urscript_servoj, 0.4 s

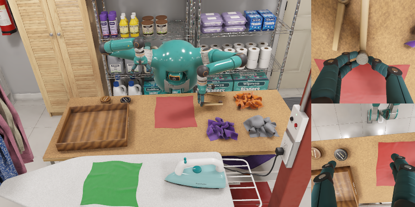R joints 155 91 -84 121 128 -104 -24, 370 -237 193, 0 0 -100, 0 100 0, 126, tips 0 -75 146, 12 74 147, -12 74 147. L joints 129 67 -81 102 -74 91 65, 512 150 57, 0 1 -100, 100 2 0, 18, tips 0 17 145, 12 -19 147, -12 -15 146. Torso joints 334. Base. Camera 1967 -32 1102, -81 -6 -58, -4 100 -5
servoj([2.6999, 1.5876, -1.4713, 2.1035, 2.2315, -1.8159, -0.4166]) # right
rq_move(0) # right
set_thumb([0.000, -0.075, 0.146]) # right
set_index([0.012, 0.074, 0.147]) # right
set_middle([-0.012, 0.074, 0.147]) # right
servoj([2.2542, 1.1610, -1.4173, 1.7828, -1.2830, 1.5933, 1.1421]) # left
rq_move(219) # left
set_thumb([0.000, 0.017, 0.145]) # left
set_index([0.012, -0.019, 0.147]) # left
set_middle([-0.012, -0.015, 0.146]) # left
set_torso([0.334])
set_base([0.000, 0.000, 0.0000])

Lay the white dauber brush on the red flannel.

servoj([2.6986, 1.5884, -1.4717, 2.1049, 2.2308, -1.8140, -0.4169]) # right
servoj([2.2823, 0.9750, -1.4010, 1.7188, -1.2824, 1.5933, 1.2612]) # left
rq_move(251) # left
set_thumb([0.000, 0.009, 0.141]) # left
set_index([0.012, -0.010, 0.144]) # left
set_middle([-0.012, -0.009, 0.144]) # left
